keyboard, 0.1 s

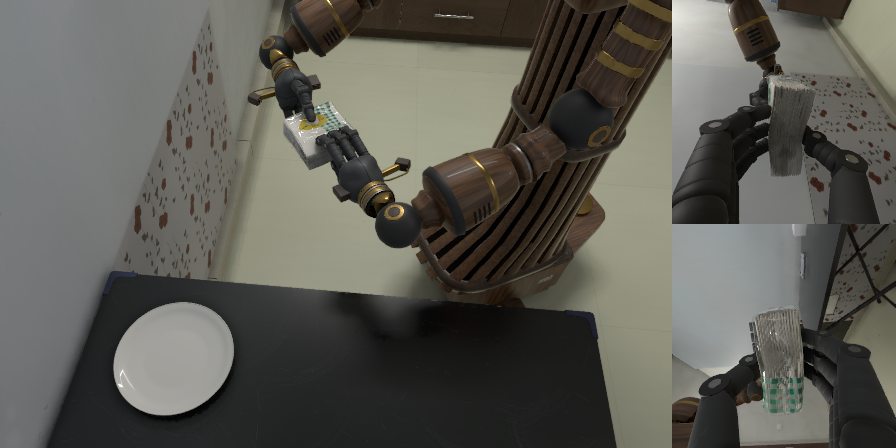R -43 820 824, 35 0 -94, 0 100 0, 33, tips 0 -26 146, 23 24 147, 0 24 147, -23 23 148. L 2 810 751, -46 16 87, 8 99 -14, 27, tips 0 23 144, 23 -21 146, 0 -21 146, -23 -21 147. Camera 1713, 1 82 58, 100 -1 0

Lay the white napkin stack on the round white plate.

R> a1 w1 x15 thumb 0 -2 0 L> x15
